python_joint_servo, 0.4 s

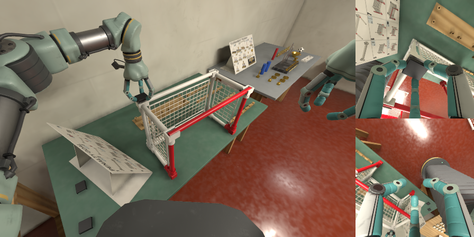R joints 121 59 -89 107 -123 145 27, 404 -331 483, 0 0 -100, -85 52 0, 41, tips 0 -29 147, 25 15 147, -25 14 146. L joints 104 26 -99 70 -114 112 17, 602 181 358, 0 0 -100, 98 18 0, 43, tips 0 31 146, 25 -14 147, -26 -14 146. Torso joints 406. Base. Head 3 44. Camera 109 3 715, 72 4 -70, 5 -100 0
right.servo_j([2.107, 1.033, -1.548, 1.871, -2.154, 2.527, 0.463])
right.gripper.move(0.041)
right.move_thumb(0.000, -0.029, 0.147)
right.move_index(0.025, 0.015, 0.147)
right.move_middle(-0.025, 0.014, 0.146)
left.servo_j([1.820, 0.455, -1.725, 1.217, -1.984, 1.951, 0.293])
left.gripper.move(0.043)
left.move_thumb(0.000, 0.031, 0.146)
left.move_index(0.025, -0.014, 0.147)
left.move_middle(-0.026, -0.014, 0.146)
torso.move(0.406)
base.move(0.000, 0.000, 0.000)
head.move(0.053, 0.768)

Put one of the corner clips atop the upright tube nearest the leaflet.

right.move_index(0.024, 0.014, 0.146)
left.servo_j([1.820, 0.457, -1.726, 1.215, -1.984, 1.951, 0.290])
left.gripper.move(0.028)
left.move_thumb(0.000, 0.017, 0.141)
left.move_index(0.013, -0.006, 0.142)
left.move_middle(-0.012, -0.003, 0.140)
